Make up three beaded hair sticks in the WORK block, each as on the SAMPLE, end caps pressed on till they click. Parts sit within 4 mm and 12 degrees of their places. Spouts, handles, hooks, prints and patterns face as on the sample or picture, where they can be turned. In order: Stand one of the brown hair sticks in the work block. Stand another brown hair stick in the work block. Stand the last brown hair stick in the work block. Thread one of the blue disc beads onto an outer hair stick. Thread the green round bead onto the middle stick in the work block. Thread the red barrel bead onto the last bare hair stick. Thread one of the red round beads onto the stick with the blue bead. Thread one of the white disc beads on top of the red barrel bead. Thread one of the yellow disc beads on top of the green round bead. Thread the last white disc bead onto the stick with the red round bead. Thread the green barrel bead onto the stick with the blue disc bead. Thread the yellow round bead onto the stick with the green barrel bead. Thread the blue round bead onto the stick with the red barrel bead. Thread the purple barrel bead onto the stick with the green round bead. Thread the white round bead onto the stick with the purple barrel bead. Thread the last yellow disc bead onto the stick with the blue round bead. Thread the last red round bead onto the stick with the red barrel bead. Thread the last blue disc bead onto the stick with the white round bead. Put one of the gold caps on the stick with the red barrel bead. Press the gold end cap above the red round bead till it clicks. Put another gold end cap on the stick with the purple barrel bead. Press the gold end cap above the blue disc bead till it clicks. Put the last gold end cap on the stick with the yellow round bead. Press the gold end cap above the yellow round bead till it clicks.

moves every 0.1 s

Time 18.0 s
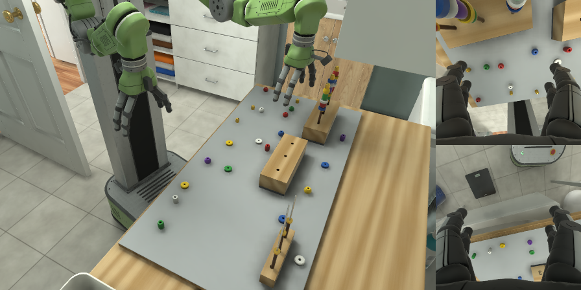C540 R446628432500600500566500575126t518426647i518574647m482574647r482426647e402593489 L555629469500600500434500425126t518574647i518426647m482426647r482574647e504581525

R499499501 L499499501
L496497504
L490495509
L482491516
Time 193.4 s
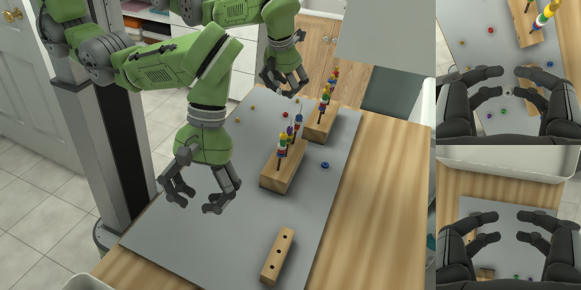C540 R489611341490594468405500530024t518479630i518520631m482520630r482480630e440575410 L542612442521595522572501430013t518515630i518486631m482485631r482515630e484572488

L503483453499485500500
L503487453499485500500
L502491456499487499500m500505498
L501500468498490499500
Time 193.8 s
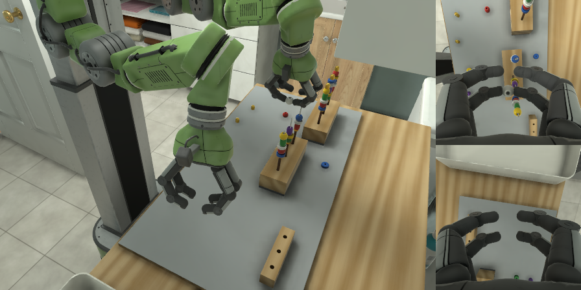C540 R489611341490594468405500530024t518479630i518520631m482520630r482480630e440575410 L543607421515595527585501448013t518515630i518486631m482485631r482515630e493561469

L501506481498493500500r500496499
L500505494
hold
L500500503r500495498
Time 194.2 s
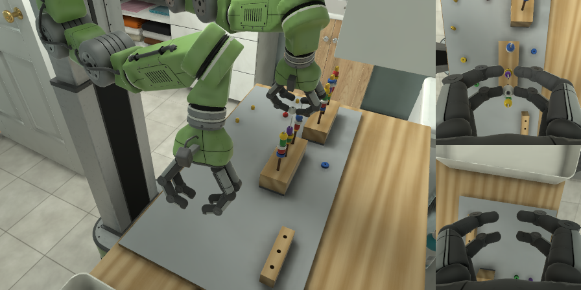C540 R489611341490594468405500530024t518479630i518520631m482520630r482480630e440575410 L543609416513596526589500454013t518515630i518486631m482485631r482516631e494561464

hold
hold
hold
L502503505r500495498
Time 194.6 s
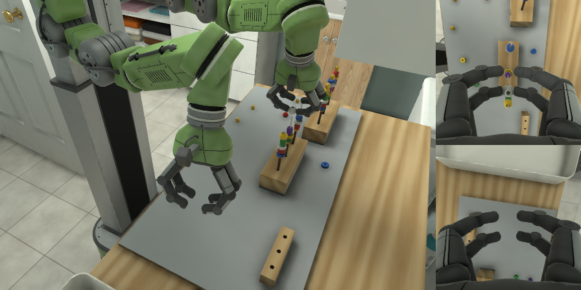C540 R489611341490594468405500530024t518479630i518520631m482520630r482480630e440575410 L543609416513596526588500453013t518515630i518486631m482485631r482515631e494561464

L504507509
L503508509m500505498
L501507506
L500507504r500494497
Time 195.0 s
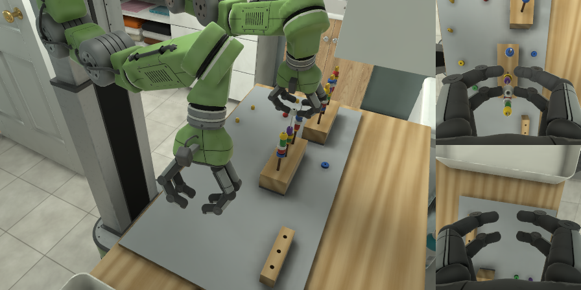C540 R489611341490594468405500530024t518479630i518520631m482520630r482480630e440575410 L545612418514596526588500453013t518515630i518486631m482485631r482515631e495564466

L500507502
L500509501
L500512501
L499516502
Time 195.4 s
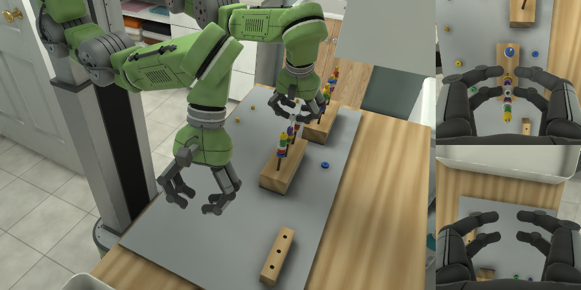C540 R489611341490594468405500530024t518479630i518520631m482520630r482480630e440575410 L545617418513596526588500453013t518515630i518486631m482485631r482515631e495567466

L499516503t500503500i500497500m500502498r500497498
L499510502t500505500i500494500m500499498r500501498
Lm500498498r500502498
Lr500502499
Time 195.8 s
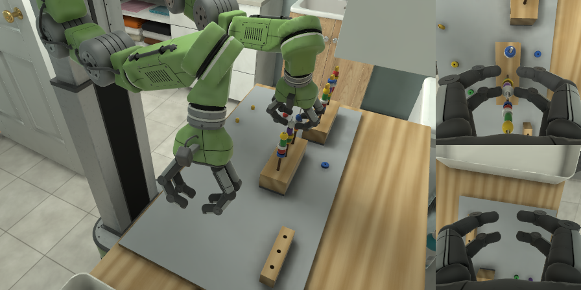C540 R489611341490594468405500530024t518479630i518520631m482520630r482480630e440575410 L545622418513596526588500453022t518519630i518481631m482483629r482516629e495571467

Lm500498499r500502500
Lm500498501r500503501
hold
Lm500498501r500502501
Lm500499501r500501501
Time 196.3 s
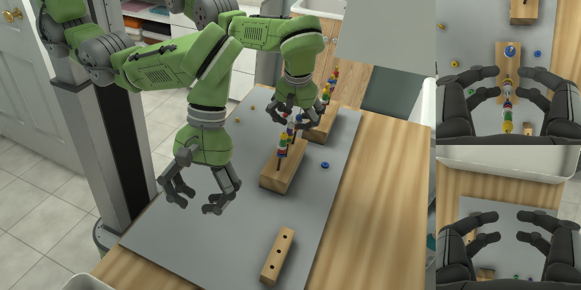C540 R489611341490594468405500530024t518479630i518520631m482520630r482480630e440575410 L545621418514596526588500453024t518520630i518480631m482480630r482520630e495571467

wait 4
L499499503
hold
hold
hold
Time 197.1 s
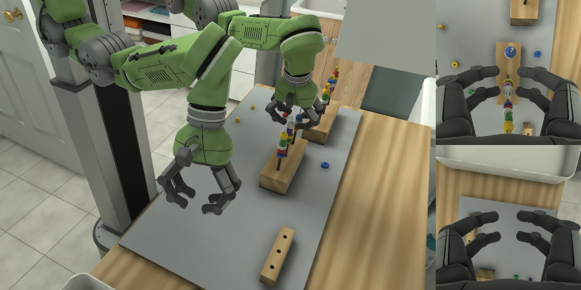C540 R489611341490594468405500530024t518479630i518520631m482520630r482480630e440575410 L545621419514596526588500453024t518520630i518480631m482480631r482520630e494571467

L500490502
L498479502t500502500i500498500m500498500r500502500
L491471507499499500500
L481471515
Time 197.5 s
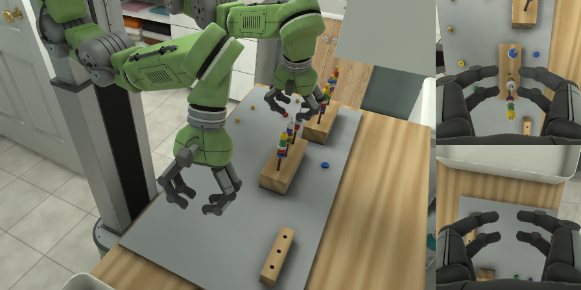C540 R489611341490594468405500530024t518479630i518520631m482520630r482480630e440575410 L543612420513596525589500454027t518521630i518478631m482479631r482521630e494567468

L469483524499500501500
L460501530498500501500
L459516531498500501500
L463526529499500502500
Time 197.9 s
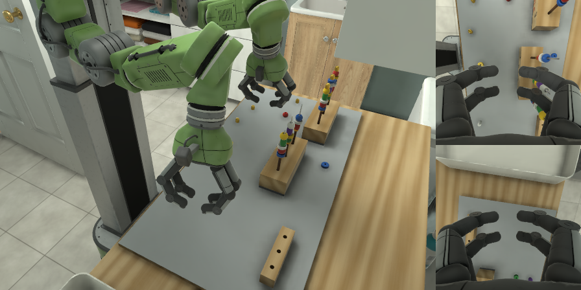C540 R489610341490594468405500530024t518479630i518520631m482520630r482480630e440575410 L526614432513597521588498453028t518522630i518478631m482478631r482522630e482570482

L466534526499500502500
L469539523499499502500
L472541521499499502500
L475543519499500502500
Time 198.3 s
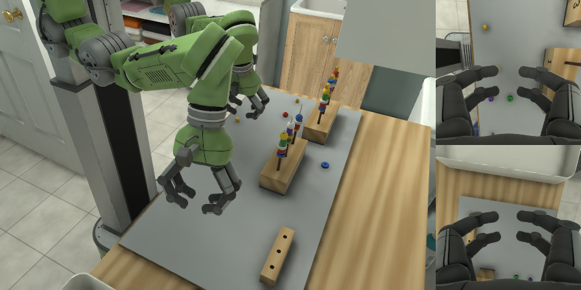C540 R489611341490594468405500530024t518479630i518520631m482520630r482480630e440575410 L514631441511598519589499454028t518522630i518478631m482478631r482522630e473584495

L479546517499500501500
L483546514498500501500
L490537508
L495526504499500501500
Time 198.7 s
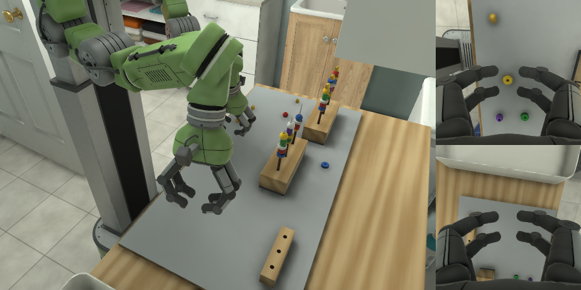C540 R489611341490594468405500530024t518479630i518520631m482520630r482480630e440575410 L508649445510598518589500454028t518522630i518478631m482478631r482522630e468597503

L498513502
hold
L500499501499500500500
hold
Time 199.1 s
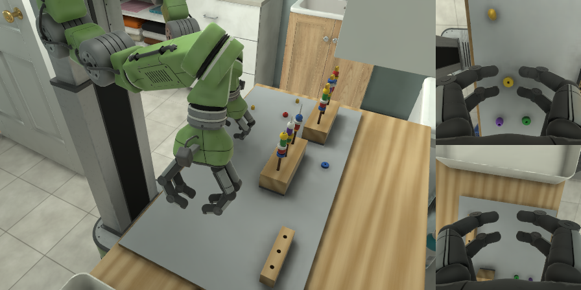C540 R489611341490594468405500530024t518479630i518520631m482520630r482480630e440575410 L507651445509598517589500454028t518522630i518478631m482478631r482522630e468599504

hold
L500506501
L501512501
L501515501
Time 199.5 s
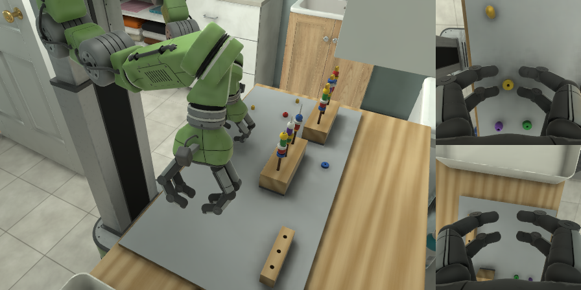C540 R489611341490594468405500530024t518479630i518520631m482520630r482480630e440575410 L508655446509598517589500454028t518522630i518478631m482478631r482522630e468600504

L500514501
L499512502
L499509501
L499505501
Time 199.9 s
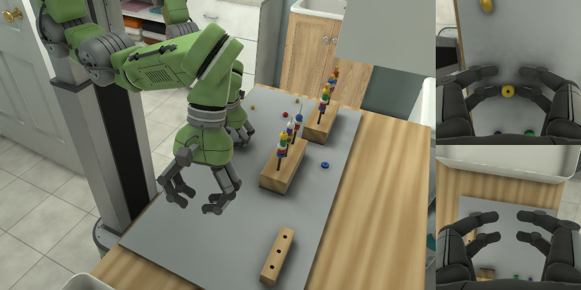C540 R489611341490594468405500530024t518479630i518520631m482520630r482480630e440575410 L508659445509598517589500454028t518522630i518478631m482478630r482522630e468602504

L500502501
hold
Lt500496501i500503500m500502501r500498501
Lt500494501i500505500m500504501r500496501
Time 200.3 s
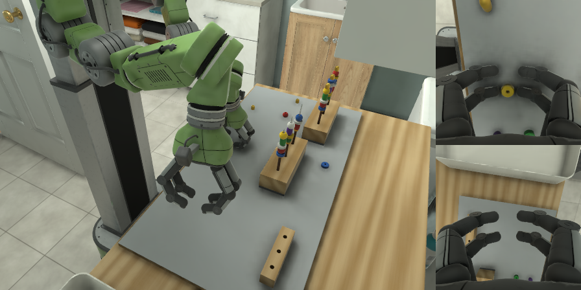C540 R489611341490594468405500530024t518479630i518520631m482520630r482480630e440575410 L508660445509598516589500454024t518519631i518479631m482479630r482521630e468602504

Lt500495500i500505500m500504501r500496501
Li500504500m500504501r500496501
Lt500497497i500508496m500507497r500492497
Lt500490493i500517489m500517490r500483490
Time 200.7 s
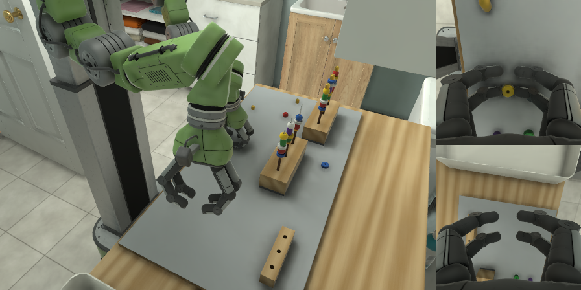C540 R489611341490594468405500530024t518479630i518520631m482520630r482480630e440575410 L508660445509598516589500454011t518514629i518487628m482483629r482516630e468602504

Lt500486491i500522485m500523485r500477485
Lt500492496i500512493m500519489r500482489
Lt500507505i500489507m500500502r500501502
Li500489507r500502503
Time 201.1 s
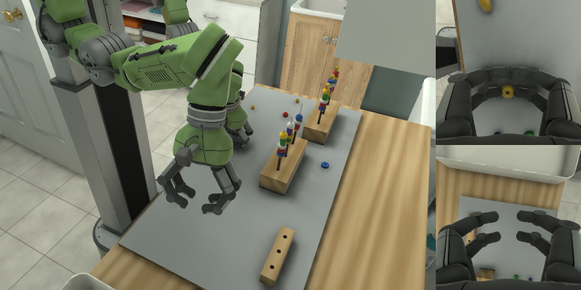C540 R489611341490594468405500530024t518479630i518520631m482520630r482480630e440575410 L508660445509598517589500454003t518511628i518492627m482484629r482516630e468603504

Lt500507504m500500502r500501503
Lm500501502r500500502
hold
hold
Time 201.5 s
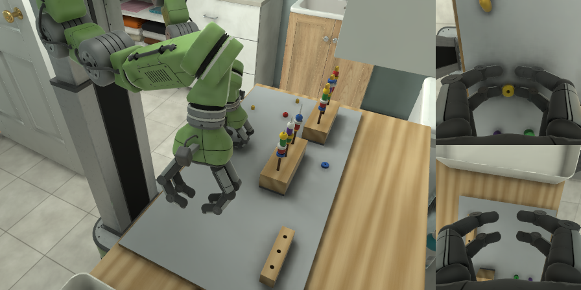C540 R489611341490594468405500530024t518479630i518520631m482520630r482480630e440575410 L508659445509598516589499454015t518516630i518485630m482484631r482517631e468602504

hold
Lr500499501
hold
L499500502
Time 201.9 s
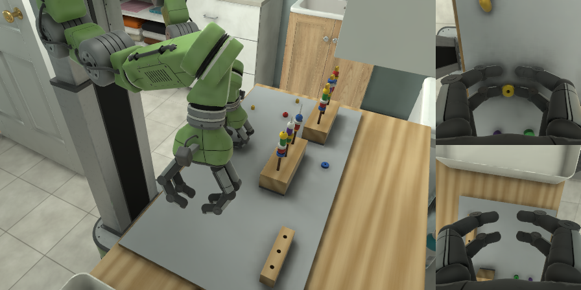C540 R489611341490594468405500530024t518479630i518520631m482520630r482480630e440575410 L508659445509598516589500454015t518516630i518485630m482484631r482517631e468602504

L499493502m500502501
L500483502r500498500
L501471501m500502499
L501462500
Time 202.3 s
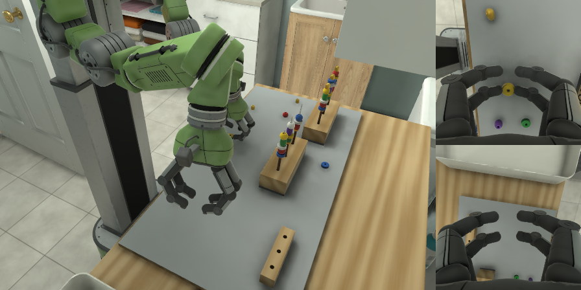C540 R489611341490594468405500530024t518479630i518520631m482520630r482480630e440575410 L508650446509598516589499454015t518516630i518485630m482483632r482517632e468600504

L506455498m500502498r500497498
L512450496
L519450493m500503498r500497498
L526452491
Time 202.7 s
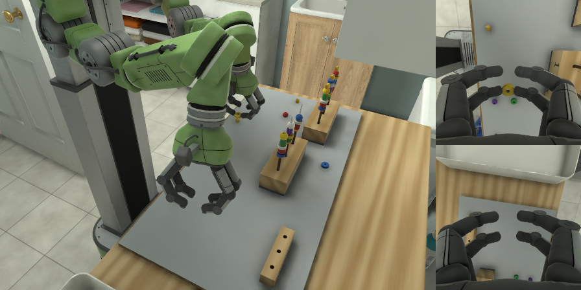C540 R489611341490594468405500530024t518479630i518520631m482520630r482480630e440575410 L515629443509598516589500454015t518516630i518485630m482483631r482516631e472588499

L532457490m500503498r500497498
L537462488
L541469486m500503498
L545475484
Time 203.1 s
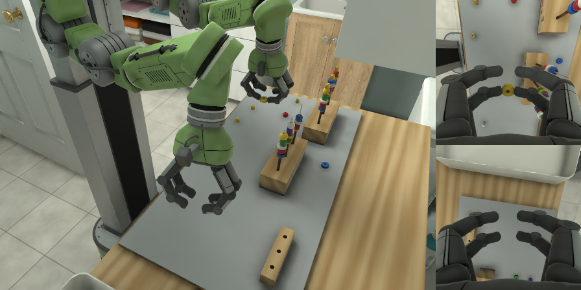C540 R489611341490594468405500530024t518479630i518520631m482520630r482480630e440575410 L532614437508598517589500454015t518516630i518485630m482483631r482516631e482574489

L547482483m500504498
L546488484
L537494487r500496498
L525498492
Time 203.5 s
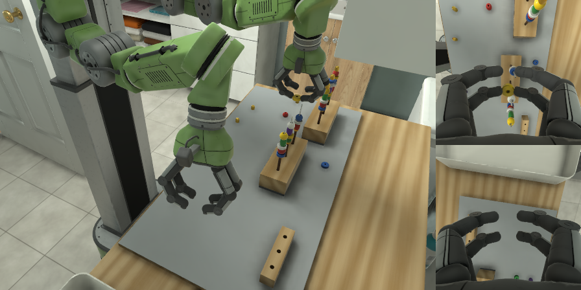C540 R489611341490594468405500530024t518479630i518520631m482520630r482480630e440575410 L550609430508598518589501454015t518516630i518485630m482484631r482516631e495567478

L512499497m500504498
Lr500496499
hold
hold
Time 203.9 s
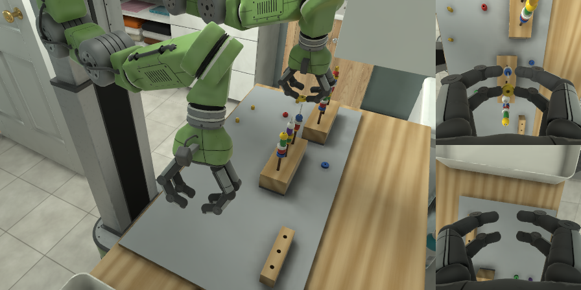C540 R489611341490594468405500530024t518479630i518520631m482520630r482480630e440575410 L552609430509598517589500454015t518516630i518485630m482484631r482516631e498567476

Lm500505498
hold
L500501501
L500501501
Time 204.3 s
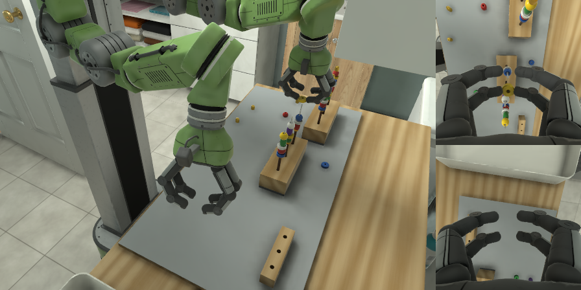C540 R489611341490594468405500530024t518479630i518520631m482520630r482480630e440575410 L552610429509598517589500454015t518516630i518485630m482484631r482516631e498567476

L499500501
Lr500495498
hold
hold
L501502504
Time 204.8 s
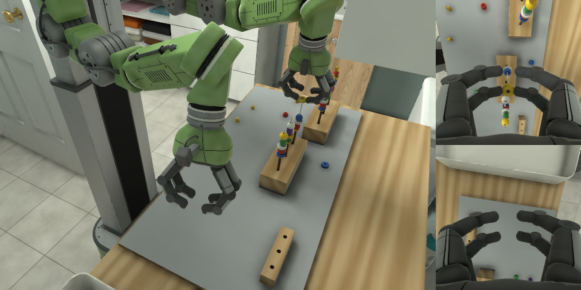C540 R489611341490594468405500530024t518479630i518520631m482520630r482480630e440575410 L552610429509598517589500454015t518516631i518485630m482484631r482516631e498568476

L503505508
L503507510m500505498r500495497
L502507508e500502503
L501507505e500501501
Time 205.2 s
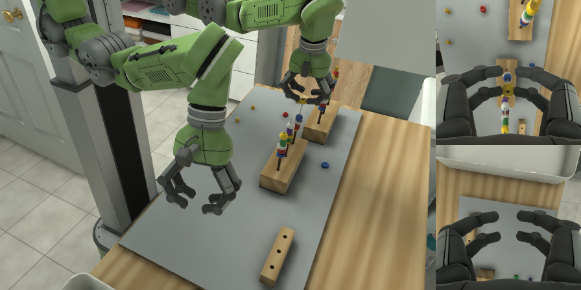C540 R489611341490594468405500530024t518479630i518520631m482520630r482480630e440575410 L553612432509598517589500454015t518516631i518485630m482484631r482516631e497569478

L500506502e501503499
L499509501e500506499
L499511501
L499515501
